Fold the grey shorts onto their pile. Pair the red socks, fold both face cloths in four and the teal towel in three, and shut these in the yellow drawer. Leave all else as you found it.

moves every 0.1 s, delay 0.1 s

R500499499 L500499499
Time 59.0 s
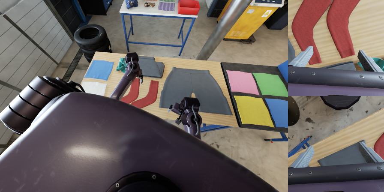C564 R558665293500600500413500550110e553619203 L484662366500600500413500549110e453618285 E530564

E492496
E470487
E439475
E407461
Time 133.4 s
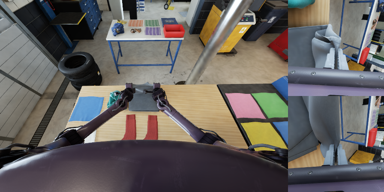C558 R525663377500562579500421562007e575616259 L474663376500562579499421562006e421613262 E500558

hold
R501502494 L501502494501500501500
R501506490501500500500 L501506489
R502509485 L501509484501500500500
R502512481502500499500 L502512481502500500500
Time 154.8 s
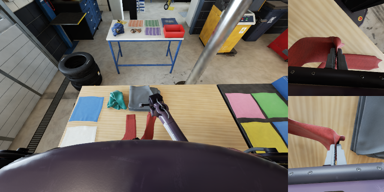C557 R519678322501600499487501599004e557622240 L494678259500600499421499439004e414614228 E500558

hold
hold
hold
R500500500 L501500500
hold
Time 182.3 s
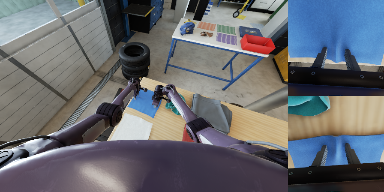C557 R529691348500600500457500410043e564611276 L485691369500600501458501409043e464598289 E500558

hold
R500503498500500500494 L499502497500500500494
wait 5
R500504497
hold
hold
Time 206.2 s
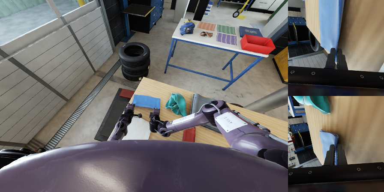C557 R528689338516557580489582444005e580596289 L480689348517558580488582444004e447620224 E500558

hold
hold
hold
L501500501
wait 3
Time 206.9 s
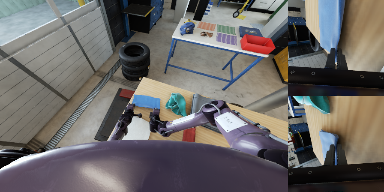C557 R528689338516557580489582444005e580596289 L480689348517558580488582444004e448620224 E500558

R501497500501500500508 L500496500500500500510
R501494502501500500521 L500494501500499500522
R501494503 L501493501501499500500
R501495503 L501494501
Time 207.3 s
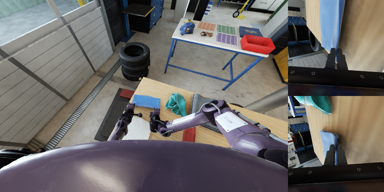C557 R528687339516557581489582444010e581595290 L481687349516558580489582443004e448620224 E500558

L500496501
R500498499
hold
hold
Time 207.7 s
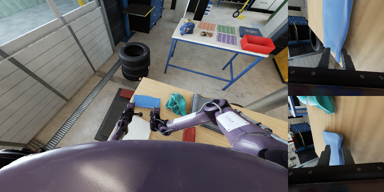C557 R529686339516557581489582444026e582594290 L481686349516557580489582444026e448620224 E500558

hold
R498499493 L498499492
R496498485500500500505 L497498484500500500505e493498489
R495496478 L495496478
R494494475499500501508 L494494475500500499508
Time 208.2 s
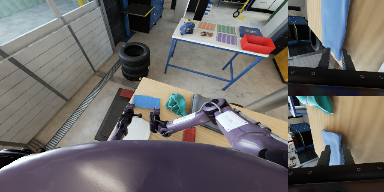C557 R527686333516557581489582444026e580594291 L479686343516558580488582444026e446619219 E500558

R494491476496500501500 L495492476497501500500
R496489478492500501510 L496490479493500501511
R497484481490501502500 L497484482490500502500
R498479484489501502500 L497478484489500502500
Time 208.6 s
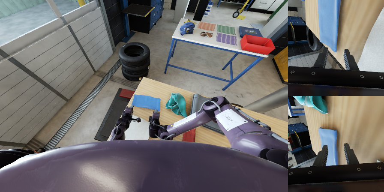C557 R525681324515566574487575436039e585592291 L478681334516565574487576436038e444617211 E500558

R498479488491500502500 L498479488491500502500
R499483493494499502500 L499484492493500502500
R499490496 L499491496496500501500
R499497499499500500500 L500496499499500500503
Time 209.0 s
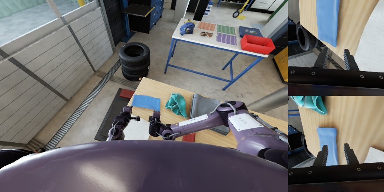C557 R525674321513573567485568428039e594591286 L477674331514573567486568428038e444616209 E500558

hold
hold
hold
hold
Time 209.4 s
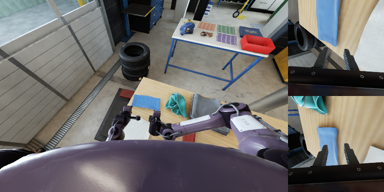C557 R525674321513574566485568428039e594592285 L477674330514573567486568428041e444616209 E500558

hold
hold
R496499493497501501503 L496500495497501501500
R491498485493502502505 L492499490493502502503
R487498478489503503500 L489498484489503503500
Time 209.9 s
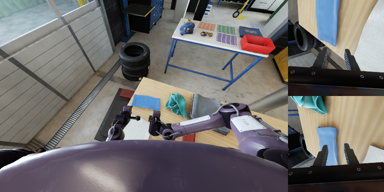C557 R523674319513576564484565426039e595594281 L476674329514576564484565426041e443616208 E500558

R484497473487504504507 L486498479486504505505
R483497470485504505500 L484498478485504505500
R483497471485504505500 L485498478484504505500
R483498471485505505500 L485497478484505505500
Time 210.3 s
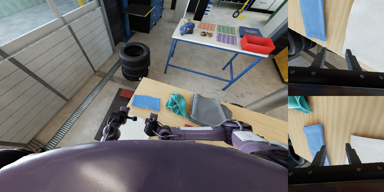C557 R517673307511589545475546415046e595607261 L470673321511588546476547415046e441615208 E500558

R482497472485505505505 L484497479485505505505
R483497471485504505500 L484497478485504505500
R483496470485504504500 L485497478484504505500
R483496470485505504500 L485496478484504505500
